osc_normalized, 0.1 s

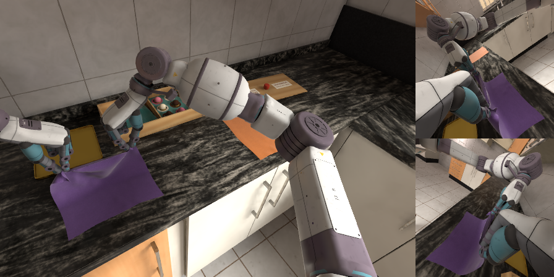R 754 -59 149, -1 1 -100, -7 100 1, 0, tips 22 47 152, 25 65 154, 8 56 78. L 743 119 149, 1 0 -100, -7 100 0, 0, tips 21 -46 154, 25 -65 155, 9 -56 79. Base. Camera 226 -8 662, 61 -38 -70, -47 -88 7

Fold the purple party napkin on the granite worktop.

[0.036, 0.006, -0.029, 0.000, 0.000, 0.000, 1.00, 0.000, 0.000, 0.000, 0.000, 0.000, 0.000, 0.000, 0.000, 0.000, 0.030, 0.001, -0.030, 0.000, 0.000, 0.000, 0.99, 0.000, 0.000, 0.000, 0.000, 0.000, 0.000, 0.000, 0.000, 0.000, 0.000, 0.000, 0.000]
